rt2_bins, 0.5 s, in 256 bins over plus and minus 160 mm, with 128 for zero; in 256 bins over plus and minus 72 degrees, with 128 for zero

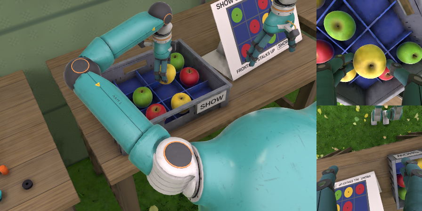R 353 -199 229, 0 0 -100, 0 100 0, 126, tips 0 -75 146, 12 74 147, -12 74 147. L 528 89 125, 8 -5 -100, 81 -57 10, 63, tips 0 42 145, 12 -38 147, -12 -38 147. Base. Camera -290 366 852, 66 -20 -72, -34 -94 -6

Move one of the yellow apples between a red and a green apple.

0 128 128 128 128 128 128 0 128 128 128 128 128 128 128 128 128 128 128 87 127 128 128 156 128 128 128 128 128 128 128 128 128 128 128 128
